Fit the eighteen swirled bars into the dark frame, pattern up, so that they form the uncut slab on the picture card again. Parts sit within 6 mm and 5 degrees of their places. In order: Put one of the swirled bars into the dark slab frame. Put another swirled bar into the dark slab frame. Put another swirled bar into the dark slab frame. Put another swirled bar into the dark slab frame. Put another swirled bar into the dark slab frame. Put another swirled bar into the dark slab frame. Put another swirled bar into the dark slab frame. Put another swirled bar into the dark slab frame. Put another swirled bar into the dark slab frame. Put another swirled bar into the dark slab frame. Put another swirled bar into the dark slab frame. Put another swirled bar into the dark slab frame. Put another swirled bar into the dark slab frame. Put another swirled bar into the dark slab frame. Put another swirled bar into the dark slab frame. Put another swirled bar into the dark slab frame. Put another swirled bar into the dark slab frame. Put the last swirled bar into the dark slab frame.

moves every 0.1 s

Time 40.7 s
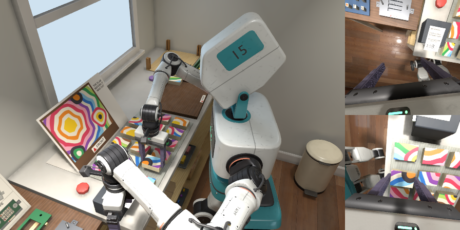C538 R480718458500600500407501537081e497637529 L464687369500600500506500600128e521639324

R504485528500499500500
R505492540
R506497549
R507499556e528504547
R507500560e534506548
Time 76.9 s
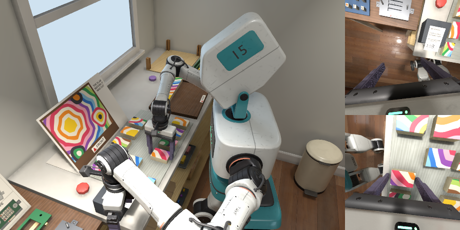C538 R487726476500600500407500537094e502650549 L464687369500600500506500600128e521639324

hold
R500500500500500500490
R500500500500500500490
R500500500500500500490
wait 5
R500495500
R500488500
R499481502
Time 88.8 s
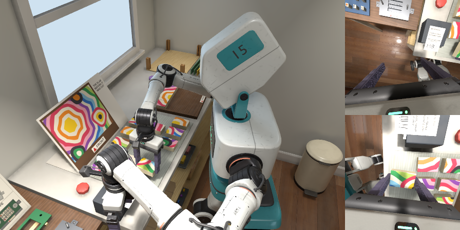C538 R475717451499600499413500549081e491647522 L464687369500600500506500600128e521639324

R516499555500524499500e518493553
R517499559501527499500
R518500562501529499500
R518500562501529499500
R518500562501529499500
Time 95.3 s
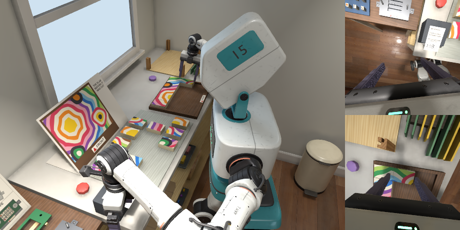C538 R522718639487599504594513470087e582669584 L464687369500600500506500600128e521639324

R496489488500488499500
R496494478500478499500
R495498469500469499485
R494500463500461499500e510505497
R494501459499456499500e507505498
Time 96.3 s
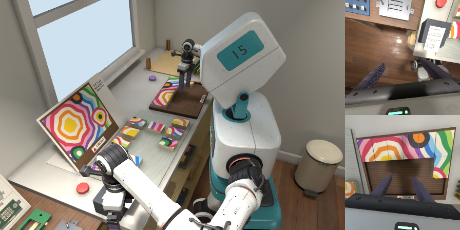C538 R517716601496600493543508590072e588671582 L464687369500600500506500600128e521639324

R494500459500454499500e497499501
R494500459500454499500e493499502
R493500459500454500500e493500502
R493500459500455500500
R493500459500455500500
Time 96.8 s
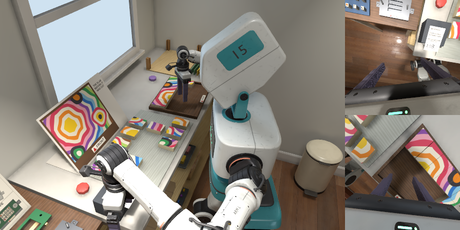C538 R513716578503600495459506591072e584670583 L464687369500600500506500600128e521639324

R493500459500454500500
R493500459500454501500
R493500460500455501500
R493500460499455501500
R492500459499455501500
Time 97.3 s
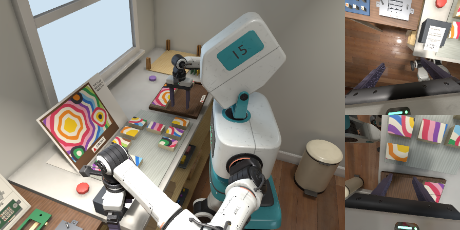C538 R510716556504600499404504526072e575667585 L464687369500600500506500600128e521639324

R492500459499454501500
R492500459499454501500
R492500459499455501500
R492500459499455501500
R493500460499455501500e467487496
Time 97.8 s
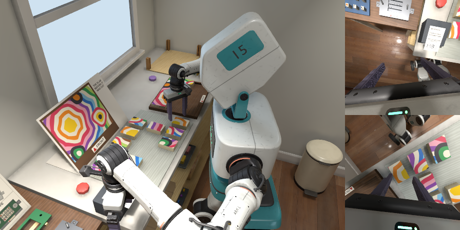C538 R506716533502600502418503442072e558663585 L464687369500600500506500600128e521639324

R493501462498459501500
R493502466498465501500
R495505472498474500500
R496506478499482500500
R497506485499489501500
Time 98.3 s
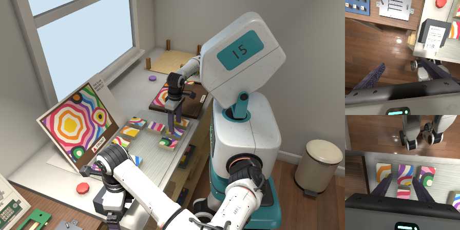C538 R503718517501600501459501409072e542658581 L464687369500600500506500600128e521639324

R498506491499495501500
R500503496
R500501498
hold
hold
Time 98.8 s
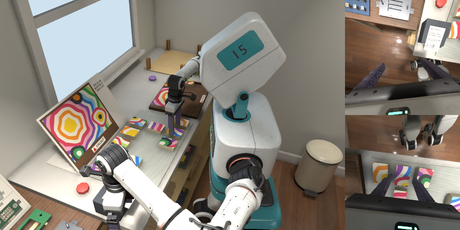C538 R503720515500600500461500408072e540658580 L464687369500600500506500600128e521639324

R500506501
R501513501
R501517500
R500517500
R500512500
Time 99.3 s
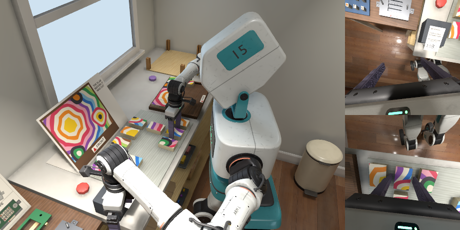C538 R503727516500600500461500408072e540660581 L464687369500600500506500600128e521639324

R500507500500500500460
R500503500500501500460
R500501500500500500460
R500500500500500500460
R500500500500500500490
R500500500500500500490
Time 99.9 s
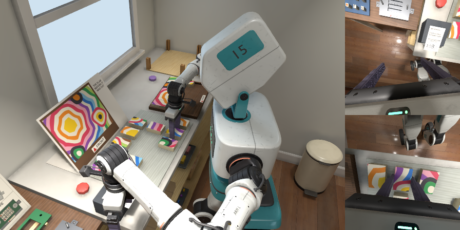C538 R503728515500600500460500408055e540661581 L464687369500600500506500600128e521639324

R500500500500500500490
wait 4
R500494500
R500488501
R500481502
R500477505500501500500
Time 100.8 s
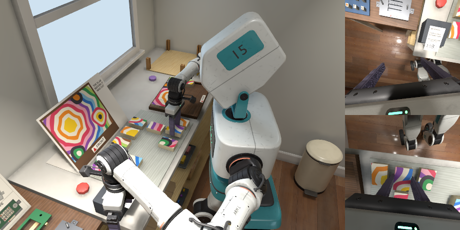C538 R503722516500600500460500408055e541660581 L464687369500600500506500600128e521639324

R502480513500506500500
R503485522500512500500
R505492532500521500500
R506497539500529500500
R507499544500536500500
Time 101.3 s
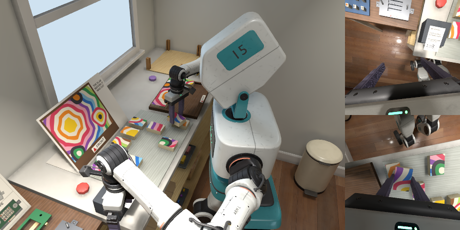C538 R505717532500600499429499430055e555662585 L464687369500600500506500600128e521639324

R507500547501541499500
R508500549501543499500
R508500549501543500500
R507500549501543500500e530511496
R507499549501543500500e524513495
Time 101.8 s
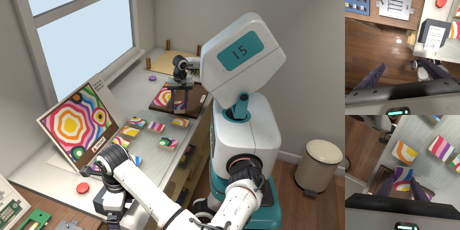C538 R509717559500600499400500504055e576667585 L464687369500600500506500600128e521639324

R507499549501543500500e519510496
R507500548501543500500
R508500548501543500500
R507499549501543500500
R507500549501543500500
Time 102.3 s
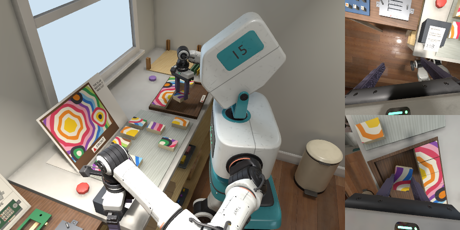C538 R513717586500600499436501577055e585670583 L464687369500600500506500600128e521639324

R507500549501543500500
R507499549501543500500e499501500
R507499548501542500500e493501502
R506500545501538499500
R505500540502533500500
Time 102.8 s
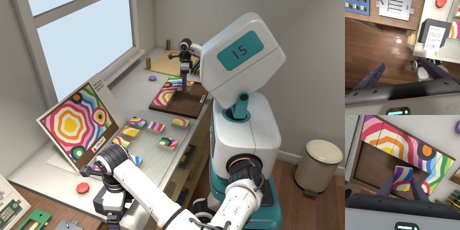C538 R517717612500600499508501600055e584670583 L464687369500600500506500600128e521639324

R503500533502525500500
R503501526501517500500
R501501517501509500500
R500501510501504500500
R500500505
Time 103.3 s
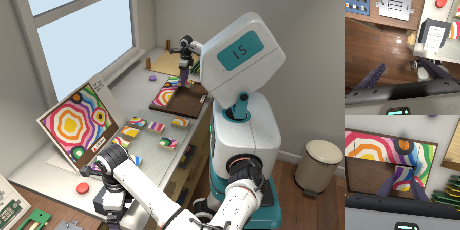C538 R518718622500600500532500595055e580668584 L464687369500600500506500600128e521639324

hold
hold
hold
R499507499
R499515499
R500517500
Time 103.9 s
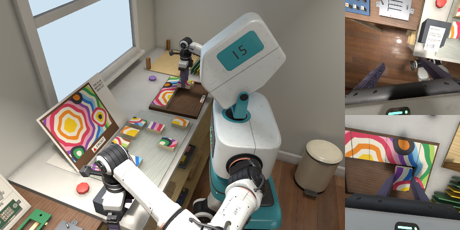C538 R518721622500600500531500595055e581668584 L464687369500600500506500600128e521639324

R500515500
R499512500
R499510500
R499507500
R499504501
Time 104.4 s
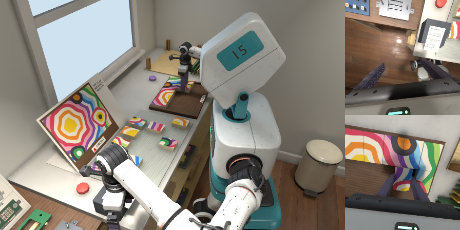C538 R517727622500600500531500595055e581668584 L464687369500600500506500600128e521639324

R499502500
R499502500500500500510
R499501500500500500506
hold
hold
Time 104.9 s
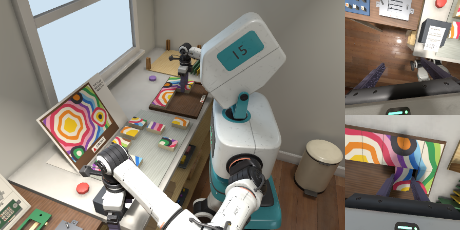C538 R517728622500600500532500595064e581668584 L464687369500600500506500600128e521639324

hold
hold
hold
hold
R500495499
R500489499
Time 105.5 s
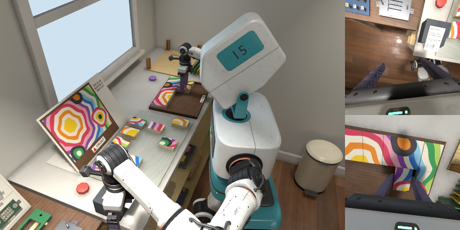C538 R517727622500600500532500595061e581668584 L464687369500600500506500600128e521639324

R500483499
R499479499
R496481494500496500500
R491486486500491500500
R484493474500484500500e495502500
